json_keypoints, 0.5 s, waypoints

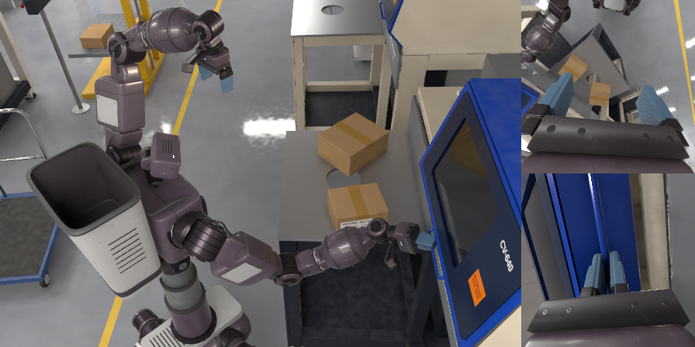R 591 -660 280, 22 -93 30, 24 -24 -94, 10. L 316 -31 709, 0 0 -100, 0 100 0, 94. Camera -342 -1117 1500, 43 59 -68, 76 -64 -8
{"right": {"points": [564.7, -548.7, 244.3, 587.3, -656.5, 294.2, 594.6, -663.8, 266.1]}, "left": {"points": [316.0, -30.4, 828.5, 316.1, 26.5, 708.5, 316.1, -87.5, 708.6]}}

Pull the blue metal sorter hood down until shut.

{"right": {"points": [569.3, -551.5, 234.8, 594.3, -660.6, 279.1, 599.2, -665.4, 259.9]}, "left": {"points": [316.6, -30.6, 828.4, 316.6, 26.3, 708.4, 316.5, -87.7, 708.5]}}
